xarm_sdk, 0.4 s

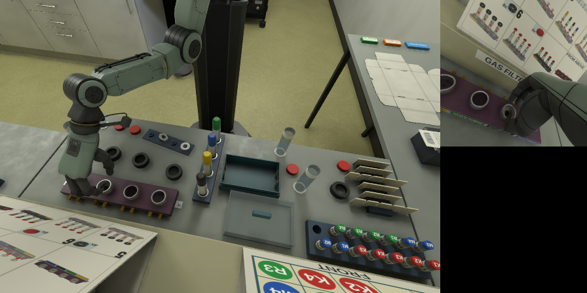R 626 -381 73, 0 0 -100, 91 -42 0, 42, tips 20 26 148, 31 86 150, 8 87 150, -14 49 79. Base. Camera 908 -61 622, -57 5 -82, 7 100 2
arm.set_servo_cartesian([625.9, -381.0, 72.6, -179.9, 0.2, 65.1])
arm.set_gripper_position(309)
arm.move_thumb(19.5, 25.9, 148.4)
arm.move_index(30.5, 86.3, 149.6)
arm.move_middle(7.9, 87.4, 149.9)
arm.move_ring(-13.7, 48.8, 78.9)
base.move(0.0, 0.0, 0.0)

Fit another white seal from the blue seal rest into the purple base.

arm.set_servo_cartesian([580.5, -310.6, 88.7, -179.7, 0.1, 65.1])
arm.set_gripper_position(311)
arm.move_thumb(19.7, 26.4, 148.4)
arm.move_index(30.5, 86.0, 149.6)
arm.move_middle(7.8, 87.1, 149.8)
arm.move_ring(-13.7, 48.8, 79.9)
